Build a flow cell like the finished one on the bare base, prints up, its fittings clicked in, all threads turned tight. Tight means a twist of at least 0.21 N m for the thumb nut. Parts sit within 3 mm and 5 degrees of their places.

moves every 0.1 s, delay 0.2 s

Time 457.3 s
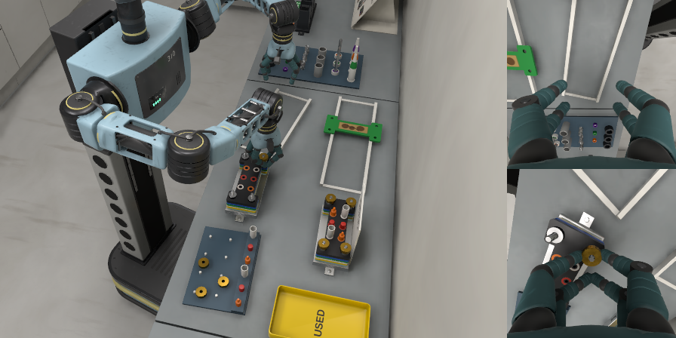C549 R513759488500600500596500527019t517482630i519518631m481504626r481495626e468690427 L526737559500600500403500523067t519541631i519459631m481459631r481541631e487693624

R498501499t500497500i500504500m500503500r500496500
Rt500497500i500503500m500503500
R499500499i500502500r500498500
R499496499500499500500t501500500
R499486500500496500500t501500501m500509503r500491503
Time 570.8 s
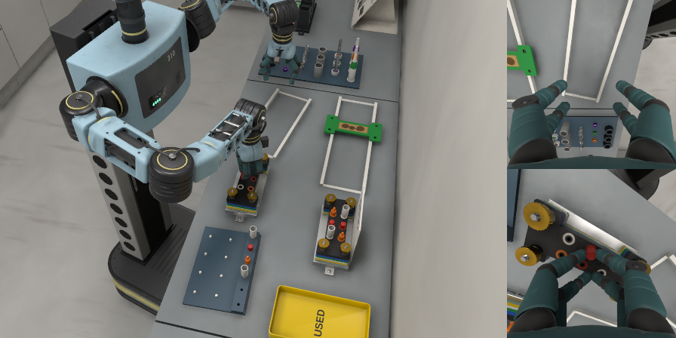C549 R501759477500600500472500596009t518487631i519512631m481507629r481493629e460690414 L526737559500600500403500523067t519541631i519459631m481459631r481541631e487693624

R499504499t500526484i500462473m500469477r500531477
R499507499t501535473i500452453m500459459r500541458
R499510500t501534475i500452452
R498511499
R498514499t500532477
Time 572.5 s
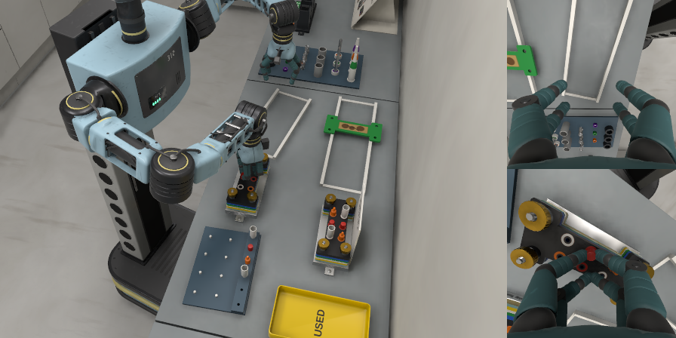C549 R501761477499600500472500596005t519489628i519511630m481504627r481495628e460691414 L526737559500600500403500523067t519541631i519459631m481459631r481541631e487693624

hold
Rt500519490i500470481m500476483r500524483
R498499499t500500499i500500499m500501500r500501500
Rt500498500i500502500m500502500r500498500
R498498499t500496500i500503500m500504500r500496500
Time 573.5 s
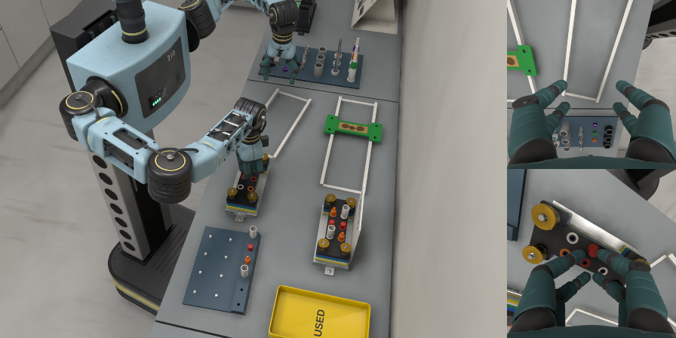C549 R501756476500600500471500596015t519484629i519515630m481509628r481491628e459690413 L526736559500600500403500523067t519541631i519459631m481459631r481541631e487693624

R502490443500498500500t500496501i500503500m500508502r500492502
R502499437500498500500t500496501i500503500m500506502
R502503435500498500500r500496501
R502505435499498500500t500499501m500503501
R502505435499498500500
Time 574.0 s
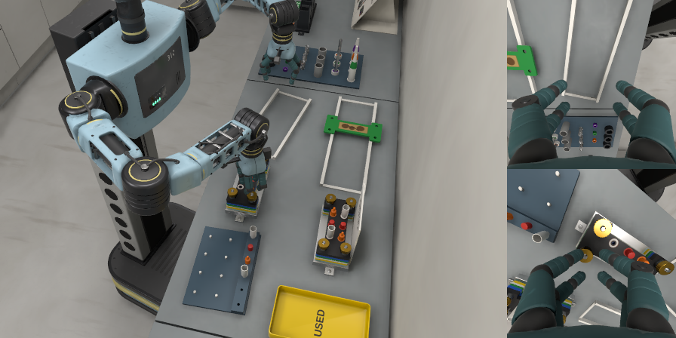C549 R503750455500600501468499595021t519481630i519519631m481517630r481483630e449685403 L526736559500600500403500523067t519541631i519459631m481459631r481541631e487692624

R502505435499498500500
R502505435499498500500e476501487
R502505438499498500500e480501489
R501506444499498500500e484501492
R501509457e490502495
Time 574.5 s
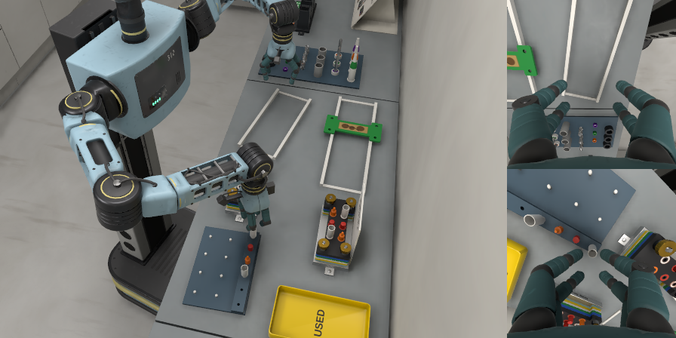C549 R504753428500600500465499594022t519481631i519520631m481519631r481481631e437687395 L526736559500600500403500523067t519541631i519459631m481459631r481541631e486692624

R500512471
R500515485
R499516494500499499500
R499512499
hold
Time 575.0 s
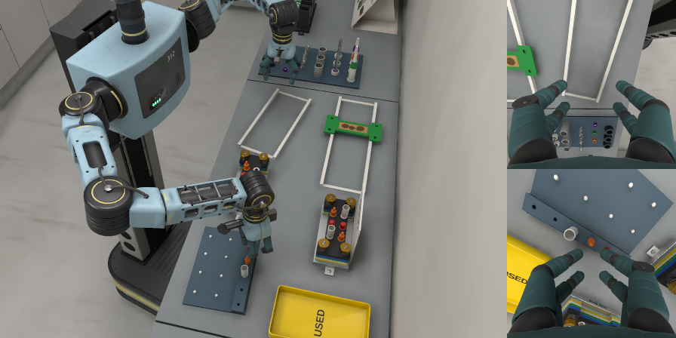C549 R505757413500600500464500593022t519481631i519520631m481519631r481481631e432688393 L526736559500600500403500523067t519541631i519459631m481459631r481541631e487693624

hold
hold
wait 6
R498508500
R498516501
R498523501
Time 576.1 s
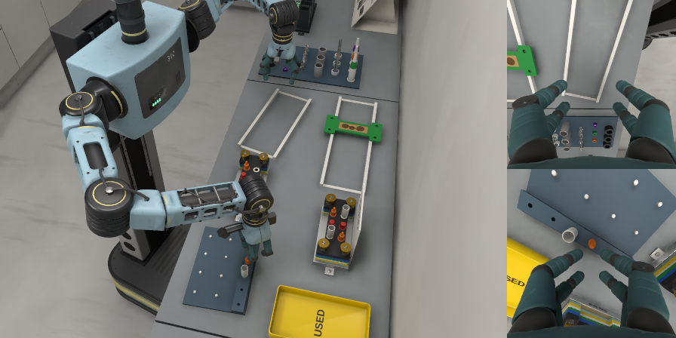C549 R505760413500600500463500593022t519481631i519520631m481519631r481481631e432689393 L526736559500600500403500523067t519541631i519459631m481459631r481541631e487693624

R498525501
R499521500
R499516500
R499508500
hold
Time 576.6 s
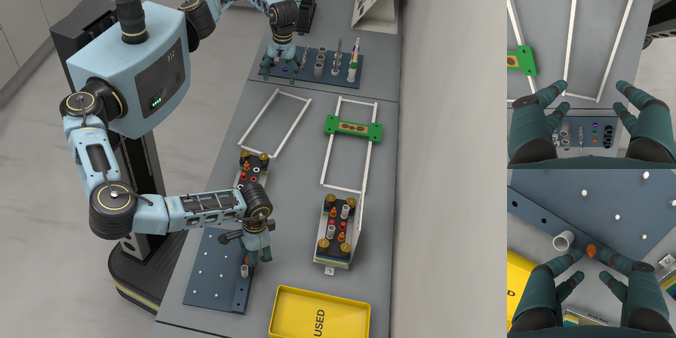C549 R505768413500600500463500593022t519481631i519520631m481519631r481481631e433693393 L526736559500600500403500523067t519541631i519459631m481459631r481541631e487693624

hold
Rt500505500i500496500m500496500r500504500
hold
Rt500505500m500496500r500504500
Rt500504500i500496500m500496500r500504500
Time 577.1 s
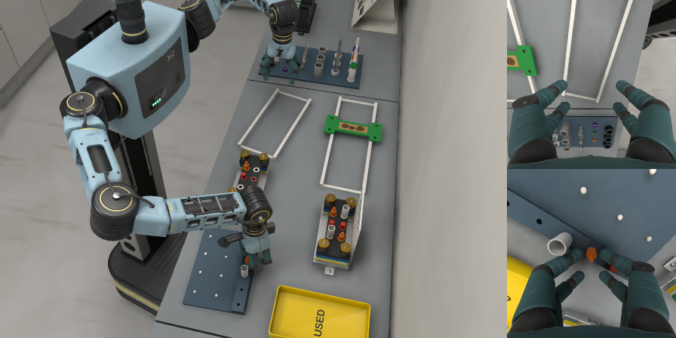C549 R505770413500600500463500593020t519482631i519519631m481519631r481482631e433694394 L526736559500600500403500523067t519541631i519459631m481459631r481541631e487693624

Rt500503500m500496500r500504500
Ri500496500m500496500
Rt500502499i500497499m500498499r500502499
Rt500505497i500493497m500494497r500506497
hold
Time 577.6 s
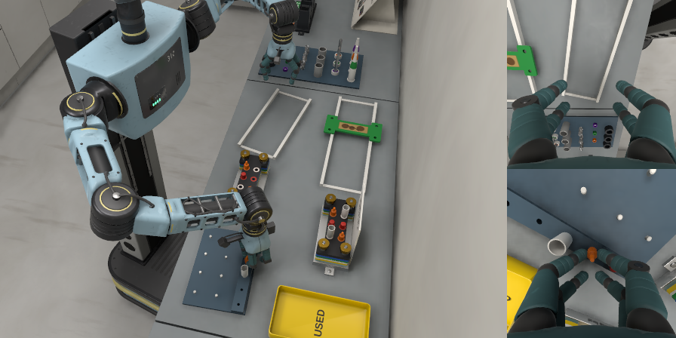C549 R505770413500600500463500593011t519487631i519515631m481513631r481488631e433694394 L526736559500600500403500523067t519541631i519459631m481459631r481541631e487693624

Rt500506498i500492497m500495498r500505498
Rt500505499
hold
Rm500499500r500501500
hold
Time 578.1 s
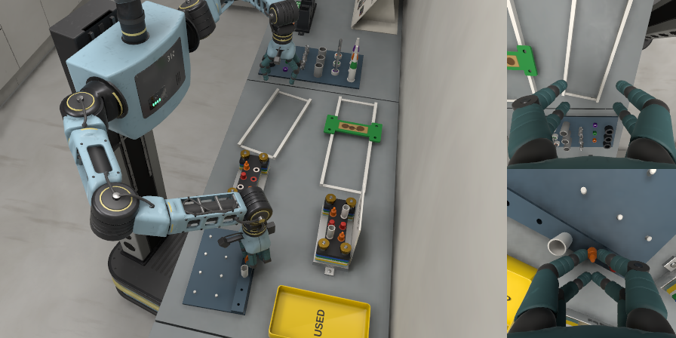C549 R505770413500600500463500593009t519489630i519514630m481507628r481493628e433694394 L526736559500600500403500523067t519541631i519459631m481459631r481541631e487693624

hold
R499487500500499500500
R499472501500497500500
R499456506500493500500e499480498
R499449514500488500500
R499452527500485501500
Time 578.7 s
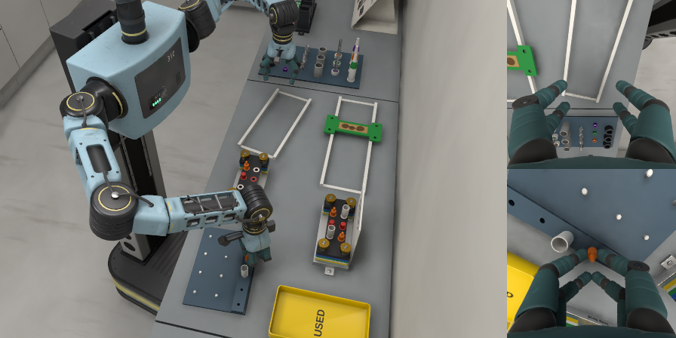C549 R505767413500600500462500592009t519489631i519514630m481507629r481493628e433693393 L526736559500600500403500523067t519541631i519459631m481459631r481541631e487693624

R499461540500483501500
R499475552500484501500
R499487560500484500500
R500495565500485500500
R499499566500485500500e533497520
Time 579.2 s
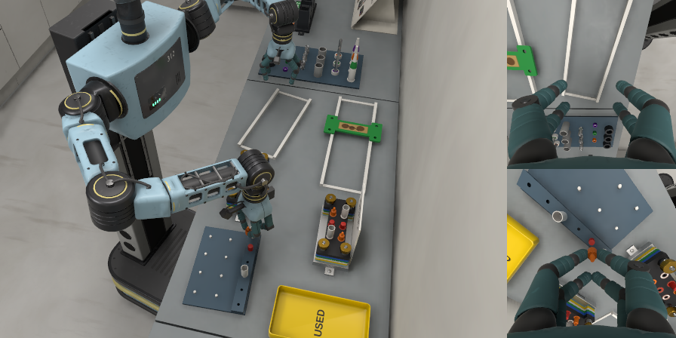C549 R505749425500600500444500583009t519489631i519514630m481507629r481493628e435685394 L526736559500600500403500523067t519541631i519459631m481459631r481541631e487693624

R499500567501486500500
R499501566501486500500
R499503561501486500500
R499505553501487500500
R499512538501489500500
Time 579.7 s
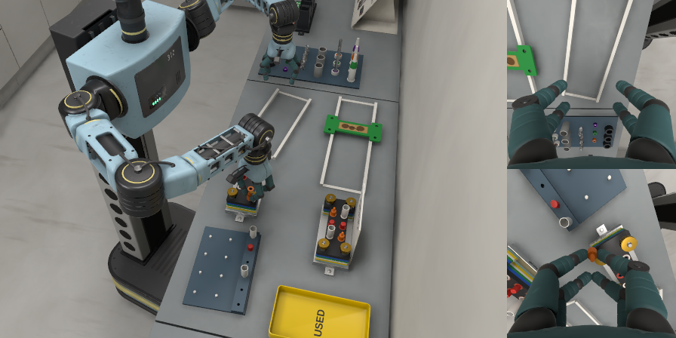C549 R505748453500600499428500569009t519489631i519514630m481507629r481493628e448684402 L526737559500600500403500523067t519541631i519459631m481459631r481541631e487692624

R498519523501491500500
R498522511501493500500
R498520503500495499500e503505503
Re501503501
R499505499500499499500
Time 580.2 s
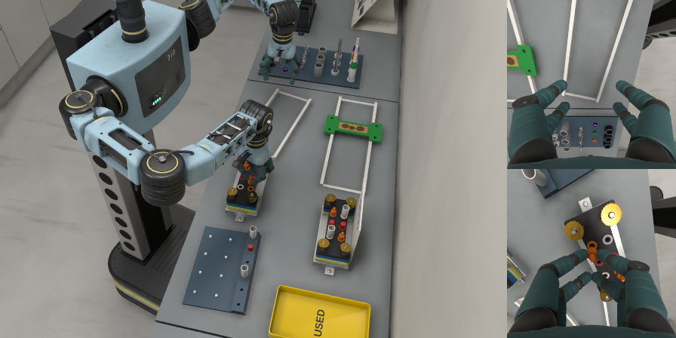C549 R505754468499600500418500557009t519489631i519514630m481507629r481493628e456688410 L526737559500600500403500523067t519541631i519459631m481459631r481541631e487692624

R499501500
hold
hold
hold
hold
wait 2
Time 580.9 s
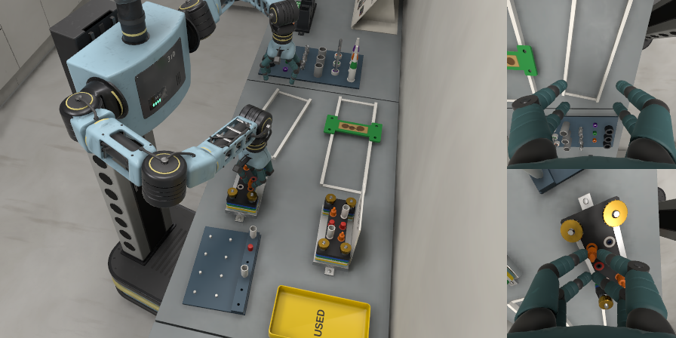C549 R505757469500600500417500555009t519489631i519514630m481507629r481493628e457689410 L526737559500600500403500523067t519541631i519459631m481459631r481541631e487693624

hold
hold
R499500499
R499501499
R499503499
R499504500
R499504500
R499503500
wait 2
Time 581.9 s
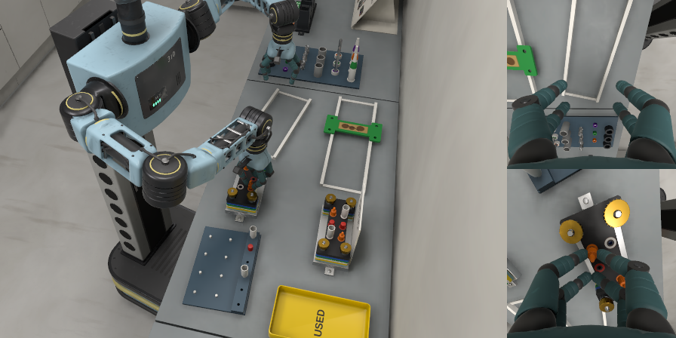C549 R505759469500600500417500555009t519489631i519514630m481507629r481493628e457689411 L526737559500600500403500523067t519541631i519459631m481459631r481541631e487693624

hold
R498502500t500508497i500487495m500493497r500507497
R498504500t500520490i500470483m500477486r500523486
R498508500t500531479i500456464m500463468r500537468
R499510499t500535473i500452454m500460459r500540459
R499512499r500540459
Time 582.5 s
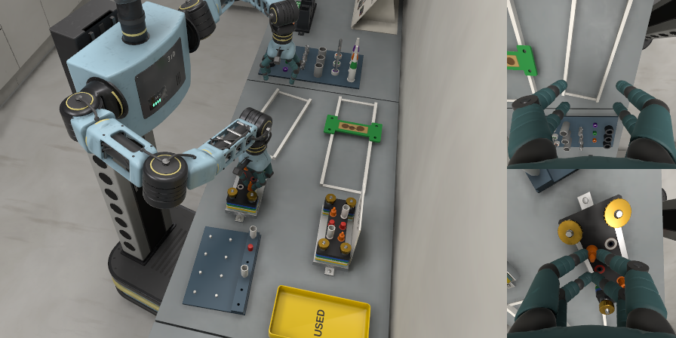C549 R505760469500600500417500555007t519490630i519513630m481505628r481495628e457690411 L526737559500600500403500523067t519541631i519459631m481459631r481541631e487693624

R498514499i500452454
R498514499
R499514499t499534475i500453455
hold
hold
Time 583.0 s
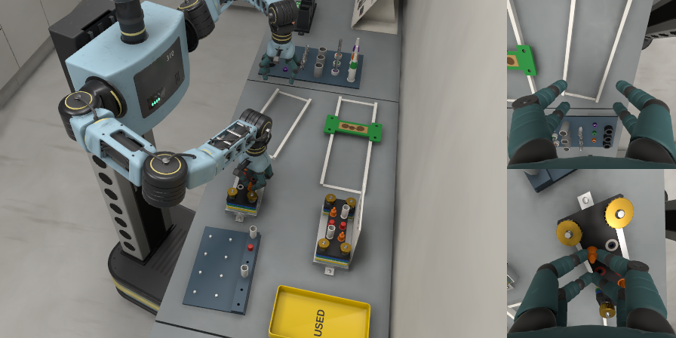C549 R505761469500600499417501555005t519490629i519512629m481505627r481496627e457691411 L525736560500600500403500523067t519541631i519459631m481459631r481541631e487693624

R498508500
R498504500
R498500500
R498497500
R498497500
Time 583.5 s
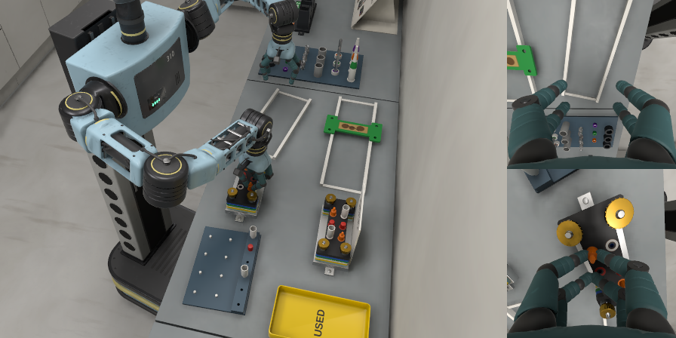C549 R505761469499600499417500555005t518491629i519512630m481505627r481496627e458691411 L526737559500600500403500523067t519541631i519459631m481459631r481541631e487693624

hold
hold
R498497500
hold
R499497500
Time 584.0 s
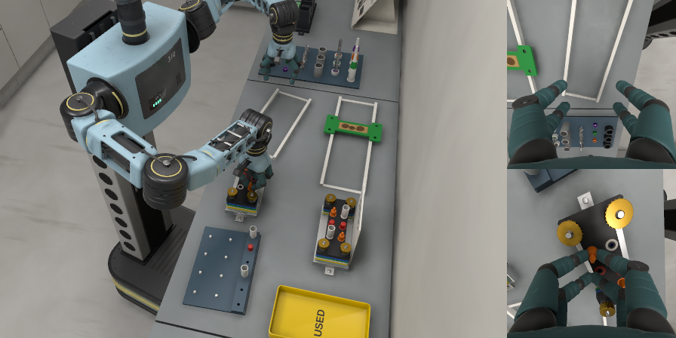C549 R505760469500600500417500555005t518490629i519512630m481505627r481496627e457691411 L526736559500600500403500523067t519541631i519459631m481459631r481541631e487693624

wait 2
Rt500528482i500460469m500467472r500533472
R499498500t500510496i500484493m500487493r500513493
Rt500499500i500501500m500501500r500499500
R498497500t500497500i500503500m500503500r500497500
R498487499500502500500t500496500i500504500m500504500r500496500
R499476496500503500500e499487497
R500468488500506500500i500501500m500504500r500496500e493483492
R500467477500507500500t500495501i500503500m500509502r500491502e488482488
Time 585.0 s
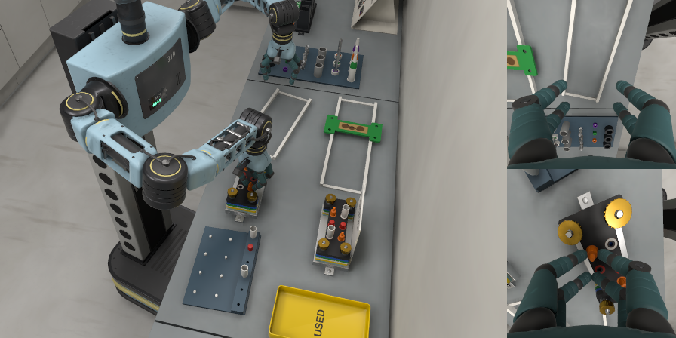C549 R505759469500600500417500555013t518486630i519516630m481508628r481492628e457690410 L526736559500600500403500523067t519541631i519459631m481459631r481541631e487693624

R501475464500509500500t500494501i500504500m500510502r500490502
R502484452500509500500m500509502r500491502
R503496444500509500500t500497501
R503504441500508500500m500503501r500496501
R503510444499508500500i500501501m500502501
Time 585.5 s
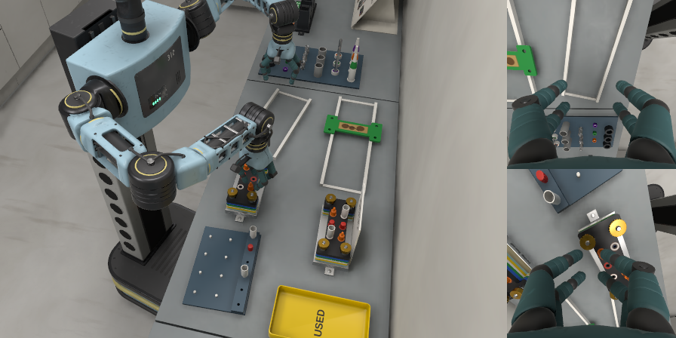C549 R506748458500600500423500564024t518480631i519520630m481518630r481482630e451684405 L526737559500600500403500523067t519541631i519459631m481459631r481541631e487692624

R502514451499507500500t500499500
R501519465499506500500
R500523479500505500500
R500523491500504500500e500508500
R499520497499503500500e503505502
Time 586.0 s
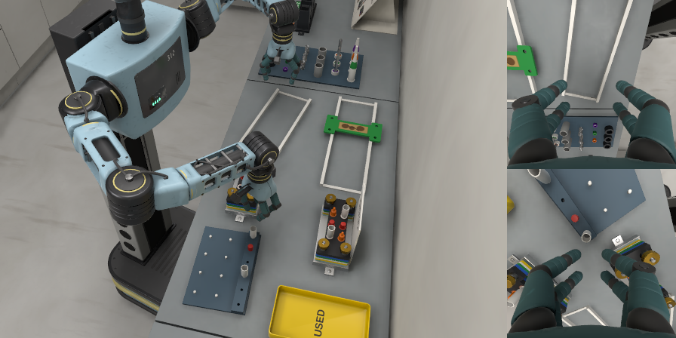C549 R507752437500600500431500572027t518478631i519522631m481522631r481478631e442687398 L526736559500600500403500523067t519541631i519459631m481459631r481541631e486692624

R499512500
hold
hold
hold
hold
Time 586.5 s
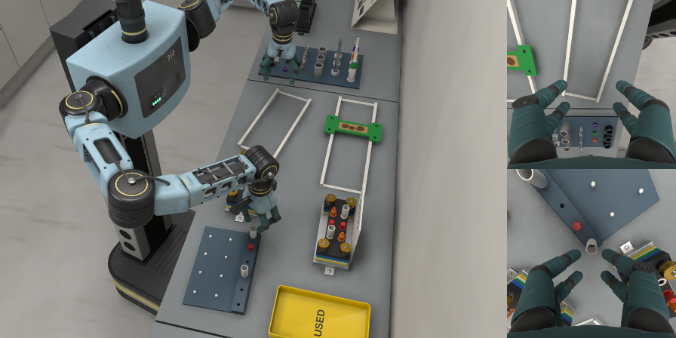C549 R508759434500600500434500575028t518478631i519522631m481522631r481478631e442689398 L526736559500600500403500523067t519541631i519459631m481459631r481541631e486692624

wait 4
R498507499
R498514499
R497518499
R498515500
R498509500
hold
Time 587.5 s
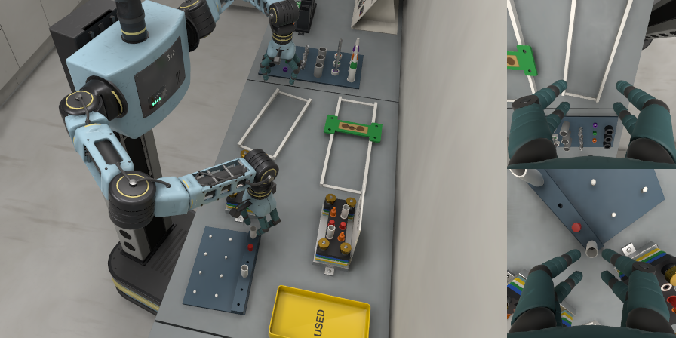C549 R507763434500600500434500575028t518478631i519522631m481522631r481478631e442691398 L526736559500600500403500523067t519541631i519459631m481459631r481541631e486692624

hold
Rt500505500i500494500m500495500r500504500
hold
Rt500505500i500494500m500495500r500504500
Rt500505500i500494500m500495500r500504501
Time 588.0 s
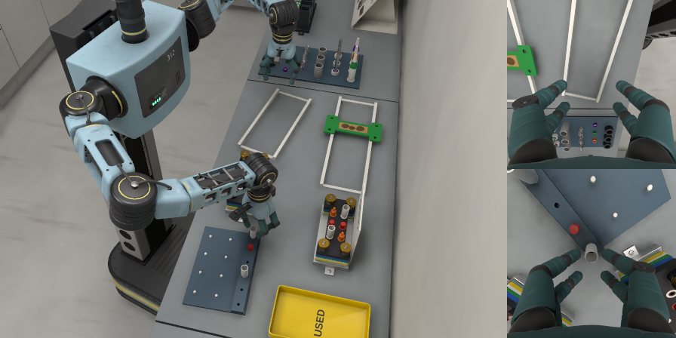C549 R507765434500600500434500575025t518479631i519521631m481521631r481479631e442692398 L526736559500600500403500523067t519541631i519459631m481459631r481541631e486692624

Rt500505500m500495500r500504500
Rt500501500i500499500r500505500
Rt500503498i500494497m500496498r500504498
Rt500505497i500489495m500494497r500506497
Ri500490496
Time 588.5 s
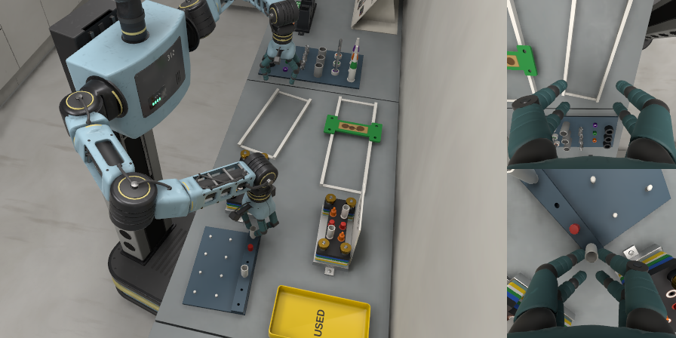C549 R507765434500600500434500575014t518485632i519515632m481513631r481485631e442692398 L526736559500600500403500523067t519541631i519459631m481459631r481541631e486692624

Rt500506499m500495499r500504499
Rm500497499
Rt500506498
Ri500491497
hold
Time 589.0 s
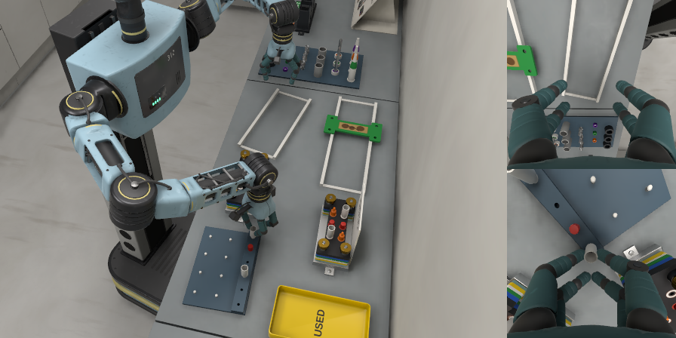C549 R507765434500600500434500575012t518485631i519514631m481507628r481491629e442692398 L526737559500600500403500523067t519541631i519459631m481459631r481541631e486692624

hold
R499487500
R498473503500501500500
R496459511500502500500
R494454521500503500500
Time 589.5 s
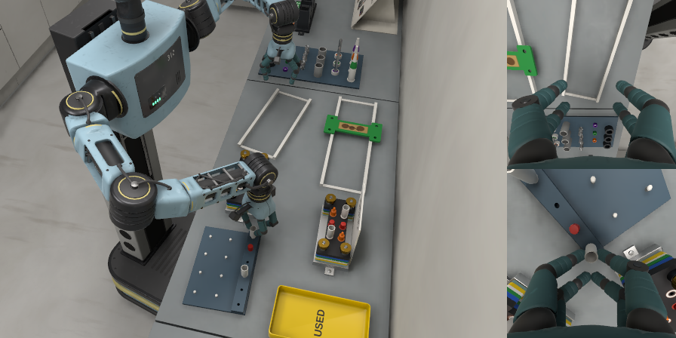C549 R507764434500600500434500575012t518485631i519514631m481507628r481492629e442692398 L526737559500600500403500523067t519541631i519459631m481459631r481541631e486692624

R490459536501503500500e509481506
R487467548501503500500
R485477557500503500500
R484485561500503500500
R484493558
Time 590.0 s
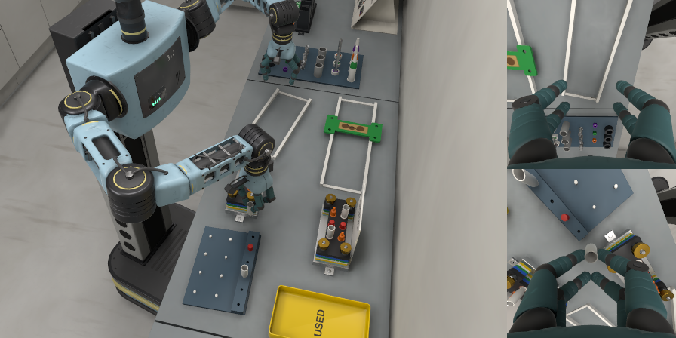C549 R505748444500600500436500577012t518485631i519514631m481507628r481492629e443684399 L526737559500600500403500523067t519541631i519459631m481459631r481541631e487692624

R486499550501502501500
R490508535501502501500
R493516521501502500500e510505509
R496520509
R497519503
